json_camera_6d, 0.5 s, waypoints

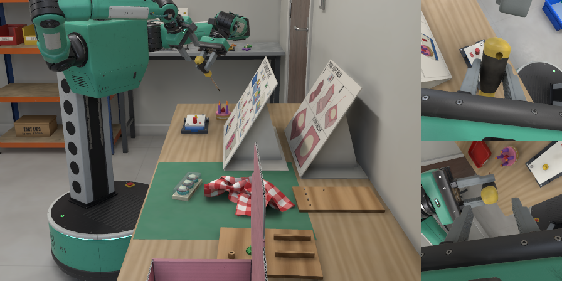R -67 -322 1800, 40 53 75, -43 83 -36, 59. L -29 -276 1867, -42 86 -29, -80 -20 56, 32. Base. Camera 582, -1 -94 -34
{"right": {"position": [-0.067, -0.322, 1.800], "rotation": [0.807, 0.182, -0.562, -0.435, 0.827, -0.356], "gripper": 0.059}, "left": {"position": [-0.029, -0.276, 1.867], "rotation": [-0.426, -0.469, -0.774, -0.804, -0.197, 0.562], "gripper": 0.032}, "base": [0.000, 0.000, 0.000]}

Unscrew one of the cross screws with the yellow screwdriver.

{"right": {"position": [-0.033, -0.284, 1.857], "rotation": [0.807, 0.185, -0.560, -0.436, 0.827, -0.356], "gripper": 0.054}, "left": {"position": [-0.029, -0.276, 1.867], "rotation": [-0.427, -0.467, -0.774, -0.804, -0.197, 0.562], "gripper": 0.023}, "base": [0.000, 0.000, 0.000]}
